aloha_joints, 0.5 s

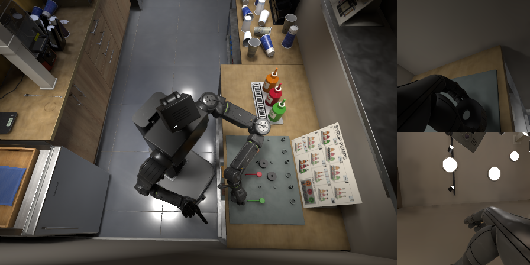R joints -20 14 -2 138 28 50 -29, 353 -246 371, 80 -18 57, -57 2 82, 81, tips 13 -10 103, 18 89 104, 3 90 105, -11 90 102, -24 88 86. L joints 70 23 -95 112 32 -73 82, 451 -44 67, -2 -7 -100, -95 31 0, 46, tips 12 -3 105, 20 -61 106, 5 -63 104, -8 -34 48, -18 -34 43. Torso joints 772. Base. Camera 381 -273 1275, -25 33 -91, 81 58 -1
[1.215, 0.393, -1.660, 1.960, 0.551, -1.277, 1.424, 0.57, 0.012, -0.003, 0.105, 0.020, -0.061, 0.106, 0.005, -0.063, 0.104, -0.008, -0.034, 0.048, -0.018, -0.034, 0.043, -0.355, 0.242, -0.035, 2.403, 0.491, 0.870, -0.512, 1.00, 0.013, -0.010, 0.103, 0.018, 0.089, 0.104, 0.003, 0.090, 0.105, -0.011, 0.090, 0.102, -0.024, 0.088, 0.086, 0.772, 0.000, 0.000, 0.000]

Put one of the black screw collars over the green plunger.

[1.487, 0.634, -1.846, 2.213, 0.648, -1.282, 1.683, 0.39, 0.014, -0.021, 0.105, 0.019, -0.050, 0.102, 0.005, -0.057, 0.103, -0.008, -0.035, 0.047, -0.018, -0.034, 0.043, -0.357, 0.243, -0.035, 2.402, 0.490, 0.873, -0.512, 1.00, 0.013, -0.010, 0.103, 0.018, 0.089, 0.104, 0.003, 0.090, 0.105, -0.011, 0.090, 0.102, -0.024, 0.088, 0.086, 0.772, 0.000, 0.000, 0.000]
